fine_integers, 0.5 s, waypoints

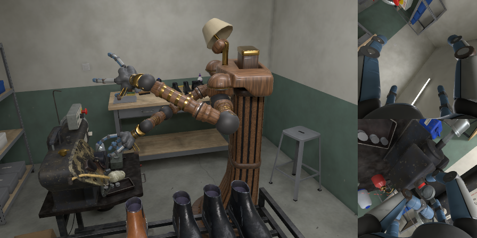R 778 338 1017, 83 21 -52, 50 13 86, 30, tips 0 34 121, 45 0 179, 1 84 184, -45 0 179. L 661 440 1524, 75 -66 0, 66 75 -4, 195, tips 0 110 179, 110 0 179, 0 -110 179, -110 0 179. Base. Camera 207 1886 1823, 8 -93 -36, -100 -7 -4
77756,33844,101723,14186,18267,10320,2990,0,3405,12148,4463,-5,17935,82,8355,18412,-4451,-12,17911,66089,43976,152404,5401,15134,-5995,19540,0,10977,17882,10984,0,17878,0,-10982,17879,-10984,0,17879,0,0,0

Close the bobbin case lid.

75026,28750,103031,14076,18769,10219,0,0,3487,12120,4428,-7,17925,-144,3394,17912,-4468,-12,17937,66137,44060,152388,5397,15125,-5994,19540,0,10979,17881,10986,0,17877,0,-10985,17877,-10986,0,17877,7,2,0
